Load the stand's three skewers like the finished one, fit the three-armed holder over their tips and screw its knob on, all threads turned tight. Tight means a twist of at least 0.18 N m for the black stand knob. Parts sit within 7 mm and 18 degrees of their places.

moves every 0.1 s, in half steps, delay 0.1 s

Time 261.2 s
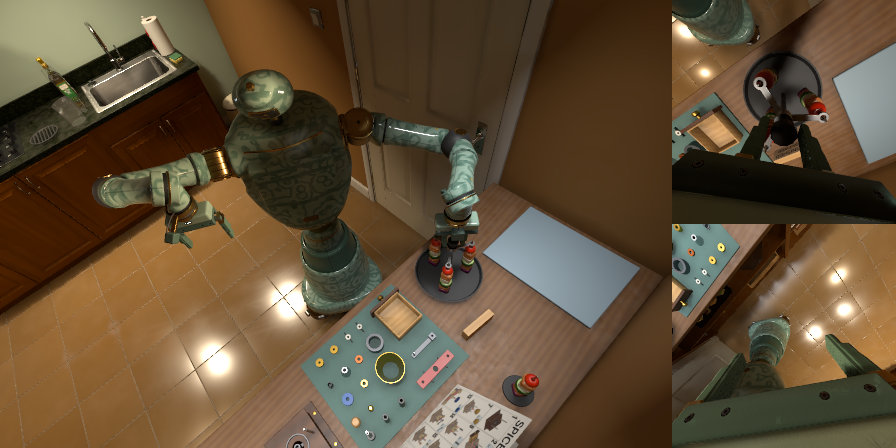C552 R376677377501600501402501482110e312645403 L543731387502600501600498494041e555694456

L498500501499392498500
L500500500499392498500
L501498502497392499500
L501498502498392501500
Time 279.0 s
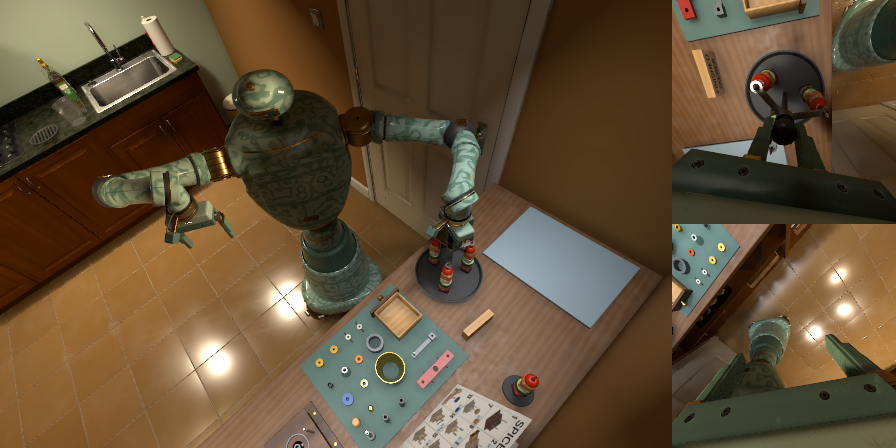C552 R376677377501600501402501482110e312645403 L543731387502600500479501598030e556686458

L499498503504616500500
L499498503504614500500
L499496503504616500500
L498496501504614498500
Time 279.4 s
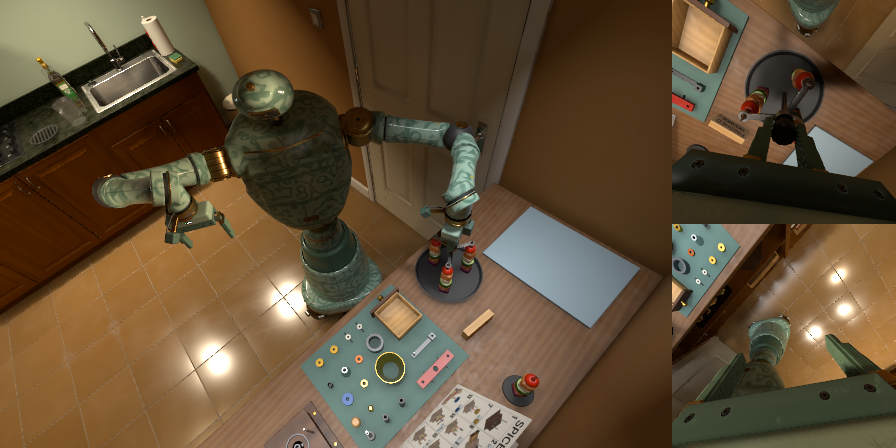C552 R376677377501600501402501482110e312645403 L543731387501600500558500581030e556689458

L498496501504616498500
L500496500504616498500
L500496500501616497500
L500496500501616497500e494522492
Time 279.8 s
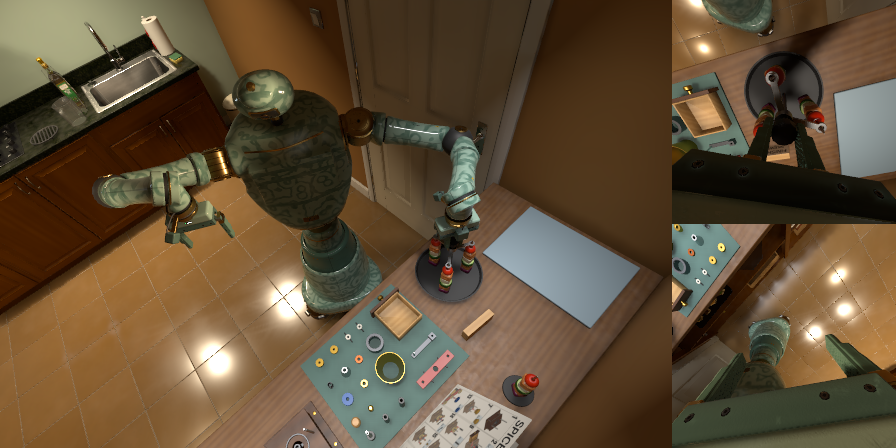C552 R376677377501600501402501482110e312645403 L543731387500600501599500512030e555692457

L500496500501610497500
L500496500500572500500
L501496502500532500500
hold
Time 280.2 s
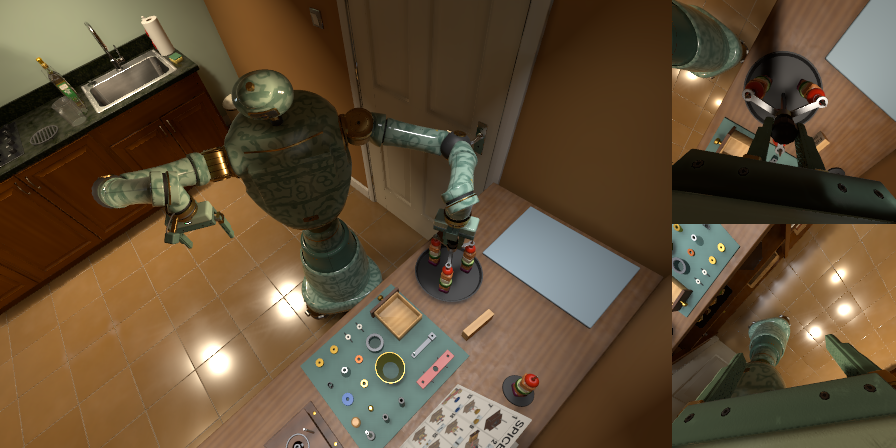C552 R376677377501600501402501482110e312645403 L543731387501600501589499454030e554696456

hold
L501496502500504500540
hold
hold
